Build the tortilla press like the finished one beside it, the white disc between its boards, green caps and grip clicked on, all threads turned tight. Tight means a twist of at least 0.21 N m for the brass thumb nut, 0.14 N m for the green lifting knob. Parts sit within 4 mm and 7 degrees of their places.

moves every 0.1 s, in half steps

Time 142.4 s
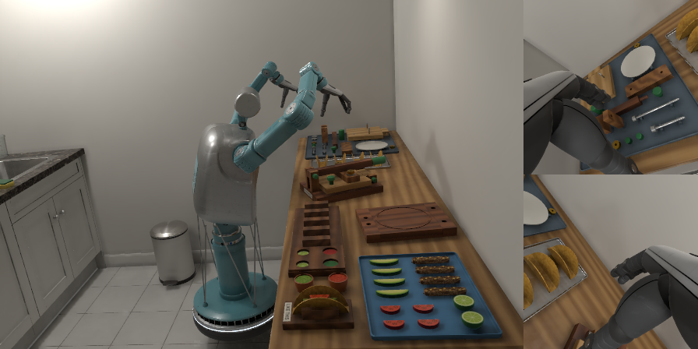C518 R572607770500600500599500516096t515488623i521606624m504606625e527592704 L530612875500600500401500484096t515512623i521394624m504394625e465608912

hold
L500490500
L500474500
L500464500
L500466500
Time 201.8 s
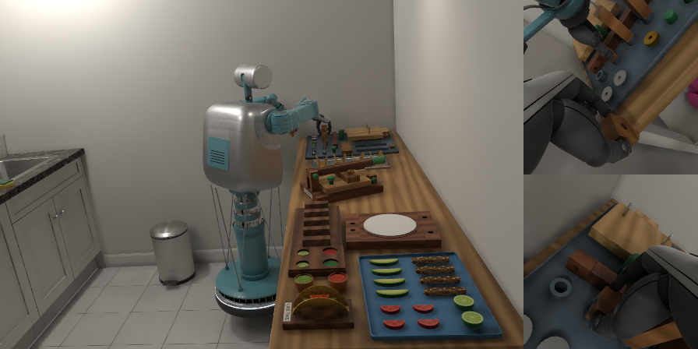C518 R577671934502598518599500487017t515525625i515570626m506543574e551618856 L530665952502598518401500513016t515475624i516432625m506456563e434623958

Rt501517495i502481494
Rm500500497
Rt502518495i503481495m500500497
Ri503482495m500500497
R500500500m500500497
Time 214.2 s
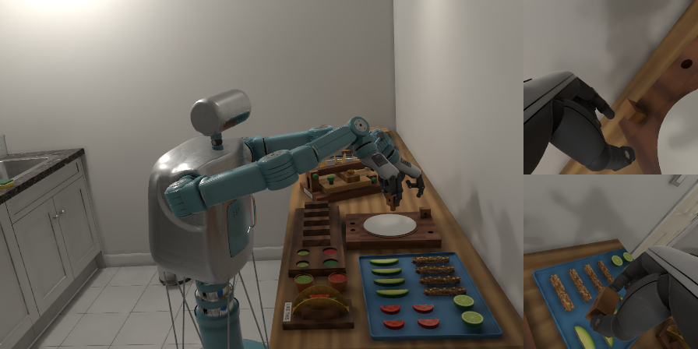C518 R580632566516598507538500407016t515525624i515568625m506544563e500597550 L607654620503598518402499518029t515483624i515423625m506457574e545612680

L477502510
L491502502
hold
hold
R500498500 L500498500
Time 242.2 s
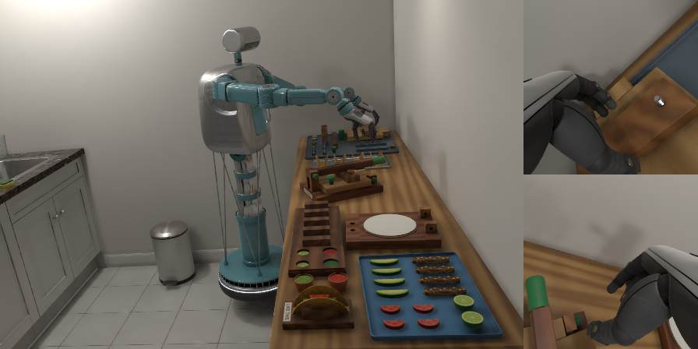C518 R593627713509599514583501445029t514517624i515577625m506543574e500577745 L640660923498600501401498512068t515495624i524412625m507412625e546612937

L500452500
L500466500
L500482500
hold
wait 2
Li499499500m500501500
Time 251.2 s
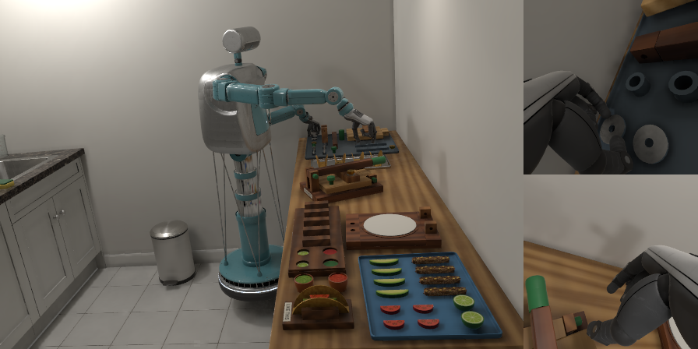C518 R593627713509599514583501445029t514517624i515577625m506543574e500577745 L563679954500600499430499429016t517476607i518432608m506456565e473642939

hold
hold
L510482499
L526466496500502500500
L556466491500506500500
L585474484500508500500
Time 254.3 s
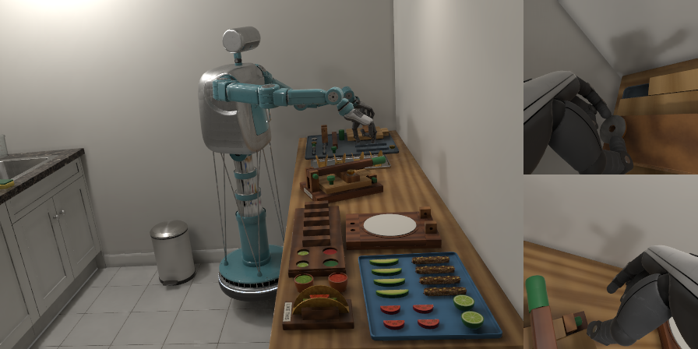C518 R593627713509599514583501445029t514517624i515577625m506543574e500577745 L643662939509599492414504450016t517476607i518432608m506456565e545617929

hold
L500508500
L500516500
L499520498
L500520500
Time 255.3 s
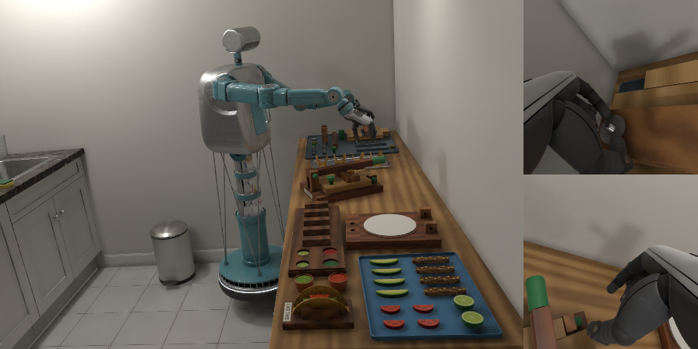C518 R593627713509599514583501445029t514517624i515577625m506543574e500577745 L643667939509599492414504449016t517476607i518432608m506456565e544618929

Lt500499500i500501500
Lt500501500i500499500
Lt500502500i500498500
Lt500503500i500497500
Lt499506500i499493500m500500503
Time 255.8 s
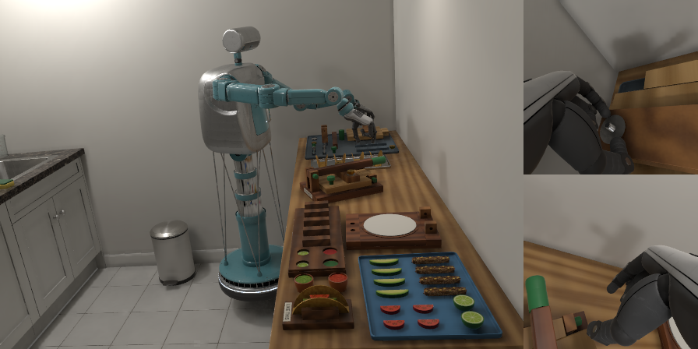C518 R593627713509599514583501445029t514517624i515577625m506543574e500577745 L643667939509599492414504450020t517478607i517429608m506456565e544618929

Lt499506500i499493499m500500506
Lm500500506
Lm500500506
hold
hold
Lm500500501
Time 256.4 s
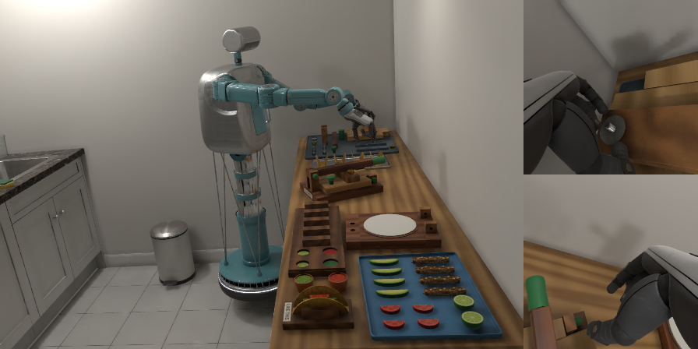C518 R593628713509599514583501445029t514517624i515577625m506543574e500577745 L643667939509599492414504449028t516483607i516423607m506457574e544618929

hold
hold
L492482499i500501500
L479468500500498500500
L446476502500492503500
L413492501501488504500
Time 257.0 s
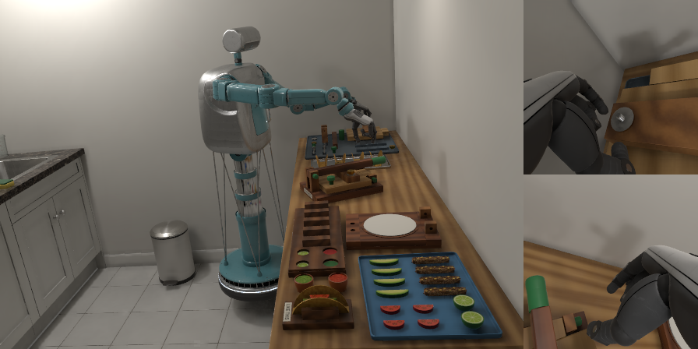C518 R593628713509599514583501445029t514517624i515577625m506543574e500577745 L635662939508599493416503446028t516483607i516424607m506457574e539623931

L395500502502486506500
L391502503504484505500
L391502503504484505500
L389502501502484506500
L391502503502484506500
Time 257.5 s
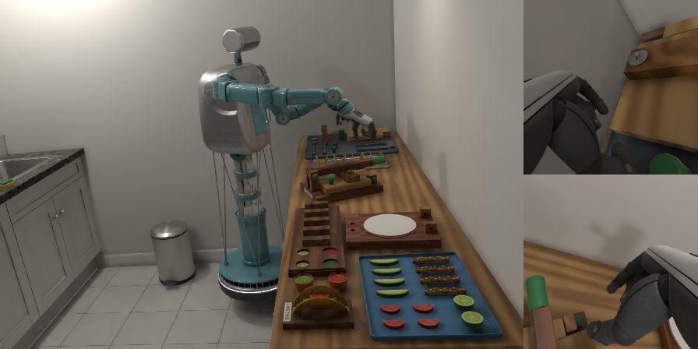C518 R593628713509599514583501445029t514517624i515577625m506543574e500577745 L606662940506600497424502435028t516483607i516424607m506457574e517637935

L391504503502484506500e420528512
L391506503502486506500
L391512503502486506500
L394522503502484506500
L396532503502484506500
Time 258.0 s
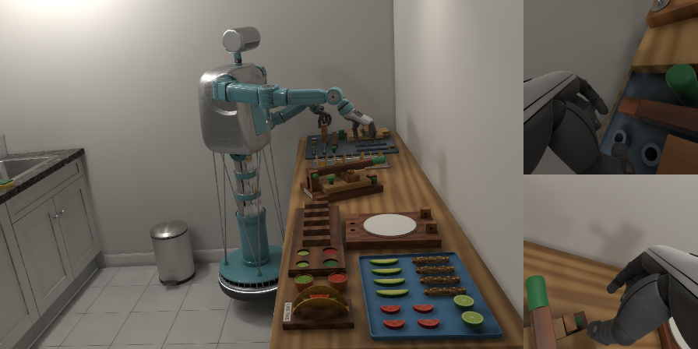C518 R593627713509599514583501445029t514517624i515577625m506543574e500577745 L577665942503600499434502425028t516483607i516424607m506457574e495643937

L402538501502486506500
L413538501501488504500e417500493
L446540502500492503500e444496496
L479540500
L494526500
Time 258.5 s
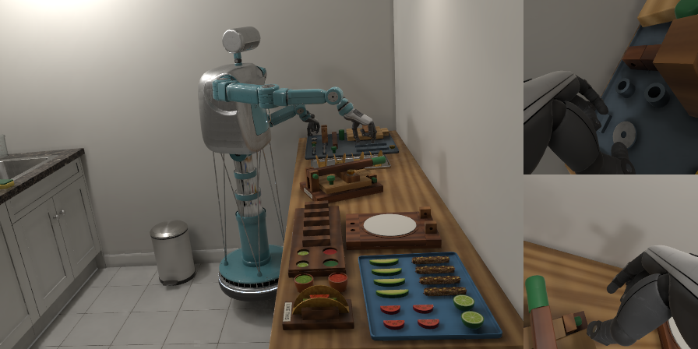C518 R593627713509599514583501445029t514517624i515577625m506543574e500577745 L562675942501600500439500421028t516483607i516424607m506457574e476644935

hold
hold
hold
L502514499e502496511
L502526499501498502500e501496513
L500528500e499496511
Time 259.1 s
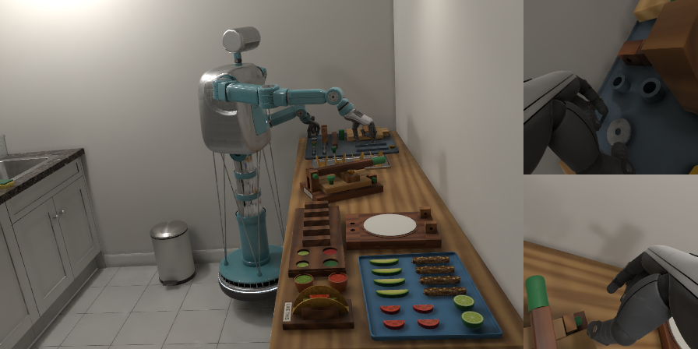C518 R593628713509599514583501445029t514517624i515577625m506543574e500577745 L562678942500600500439500420028t516483607i516424607m506457574e476643936

L499524498e496496511
L499516498
hold
L500500500
hold
Lt500497500i500503500
Lt500495500i500505500
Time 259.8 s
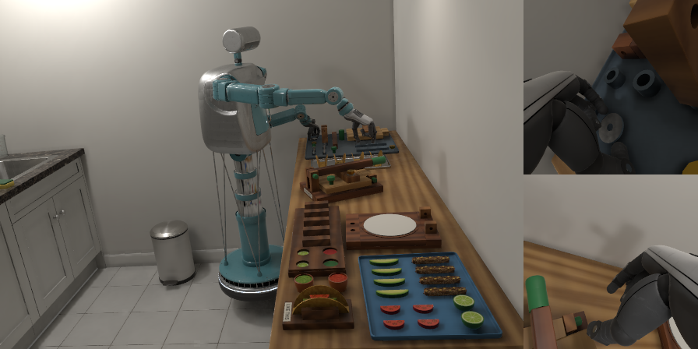C518 R593628713509599514583501445029t514517624i515577625m506543574e500577745 L562682942500600501440500420027t516483607i516424607m506457574e475643937

Lt501495500
Lt501496500i501505500
Li501505500
Li500505500
Lt500499500i500505500
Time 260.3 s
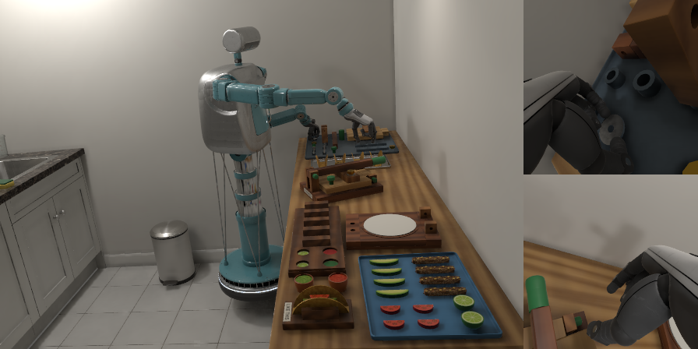C518 R593627713509599514583501445029t514517624i515577625m506543574e500577745 L562682942500600501440500420018t517477607i517432608m506457574e475643937

Lt500500499i500501500
Lt500498499i500502499m500500498
Lt500497499m500500497
Lt500496499i500504499m500500497
Li501504499m500500497
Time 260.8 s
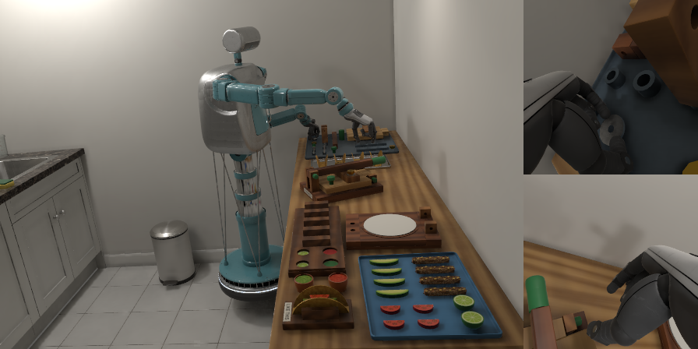C518 R593627713509599514583501445029t514517624i515577625m506543574e500577745 L562681942500600501440500420016t517476606i517433608m506457571e476643937

Lm500500497
Lm500500497
Lm500500497
L501500502
L501494502m500500497
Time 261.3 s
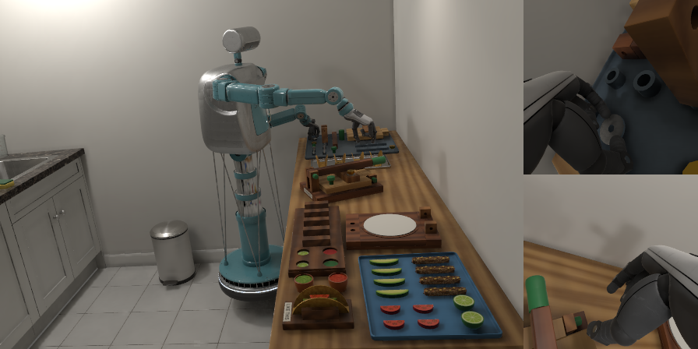C518 R593628713509599514583501445029t514517624i515577625m506543574e500577745 L562681942500600501440500420016t517476607i518432608m506457567e476643937

L500488500
L500490500
hold
L500498500
hold
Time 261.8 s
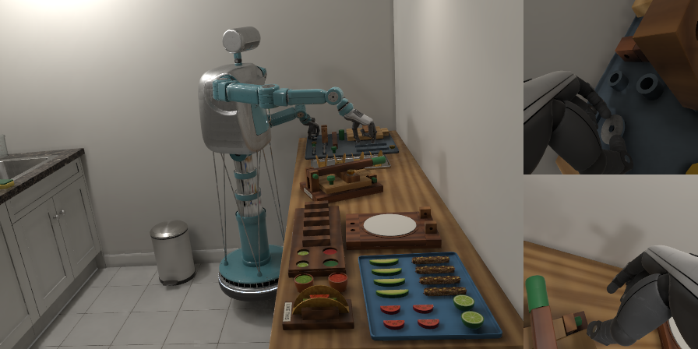C518 R593627713509599514583501445029t514517624i515577625m506543574e500577745 L562679942500600501440500420016t517475606i518432608m506457565e476643937

L500496500
L500478500
L500454500
L501428502
L504410499e539498517
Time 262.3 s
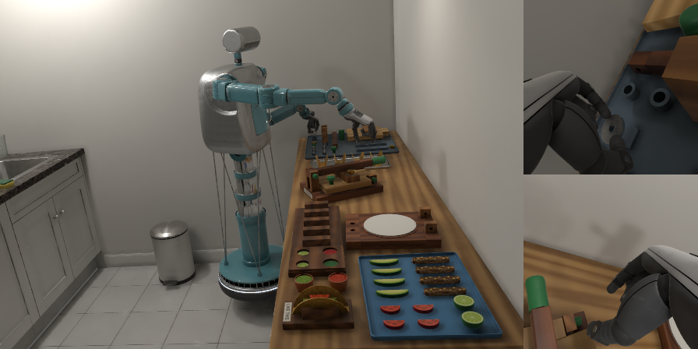C518 R593627713509599514583501445029t514517624i515577625m506543574e500577745 L562668942500600500440500420016t517475606i518432608m506457565e478643938

L522408489498502501500
L544418480498504501500
L569448469500508500500
L586478462501510502500
L595494457501510502500
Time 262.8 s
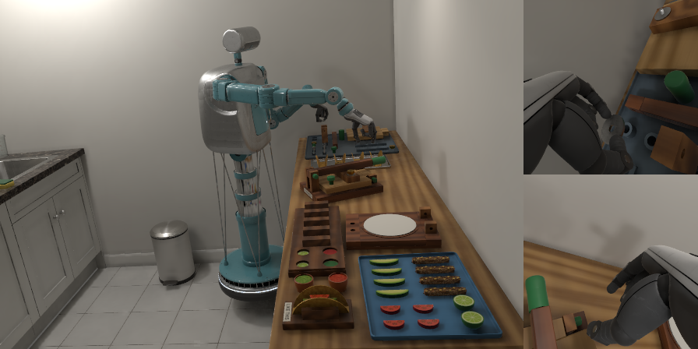C518 R593628713509599514583501445029t514517624i515577625m506543574e500577745 L578653934499600501435500424016t517475606i518432608m506457565e500642938

L598498457500508500500
L598500457500510497500e580482473
L596500455500510497500e576478471
L596500455499510498500e573474465
L598502454499510498500e571470462
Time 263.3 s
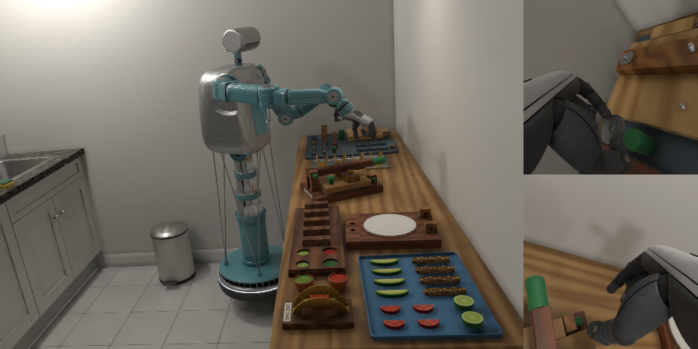C518 R593627713509599514583501445029t514517624i515577625m506543574e500577745 L604653923499600501429500430016t517475606i518432608m506457565e522637929

L596506455499510498500
L596508455499510498500
L596510455500510497500
L595514454500510497500
L589518456499510498500t500499500i501506497m500499499
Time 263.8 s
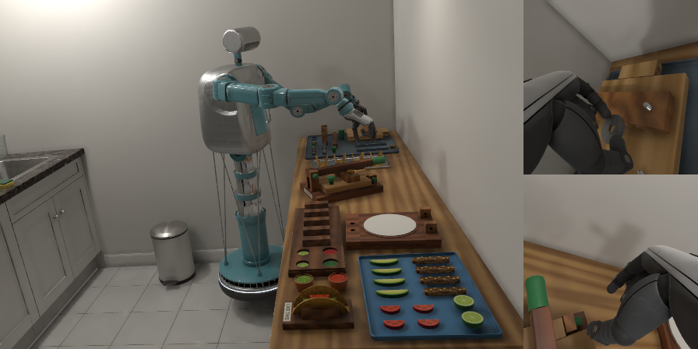C518 R593627713509599514583501445029t514517624i515577625m506543574e500577745 L629655911499600501423500436016t517475606i518432608m506457565e540625917

L579522463499510498500
L550532475
L519536489
L505526496
L500512500
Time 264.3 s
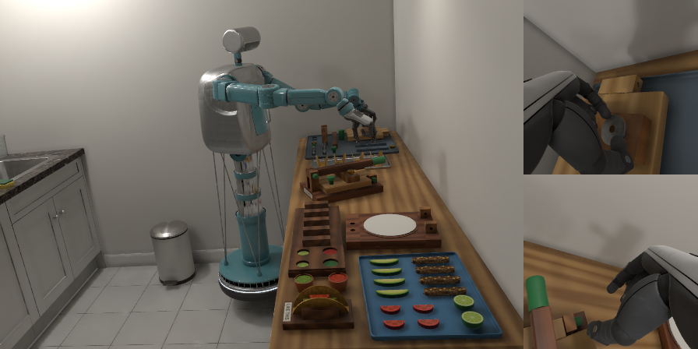C518 R593627713509599514583501445029t514517624i515577625m506543574e500577745 L638662907500600501421500439017t518476607i518433608m506456564e548616910

hold
hold
L500502500503500497500
L501502502506500498500
L500502500507500496500
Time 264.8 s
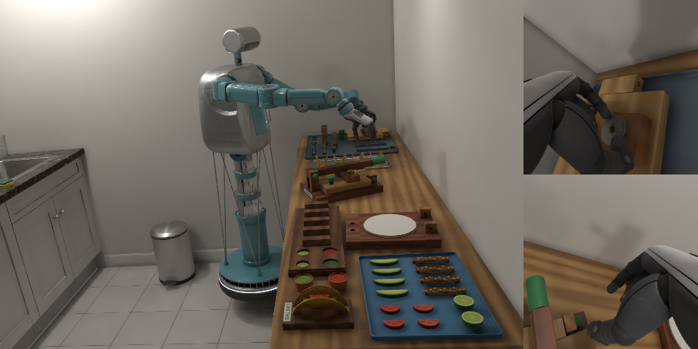C518 R593627713509599514583501445029t514517624i515577625m506543574e500577745 L638662907501600504421503439017t518476607i518433608m506456564e547617910

L501500502506500498500
hold
L500500500502500499500
L500508500
L500518500
